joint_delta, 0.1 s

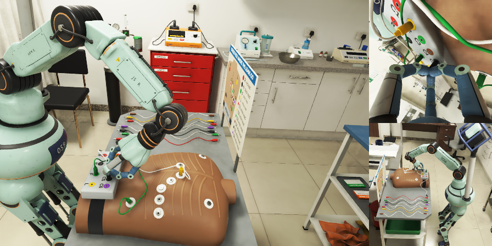R joints 26 48 76 -20 90 40, 359 -290 141, -70 -8 -71, 38 -88 -28, 0, tips 0 -9 133, 5 3 130, -8 5 133. Torso joints 303. Base. Camera 537 -828 631, 5 86 -50, 100 -2 6

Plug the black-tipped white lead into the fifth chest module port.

R500502500501497500499t500507495i494497495m510493492 B500500500
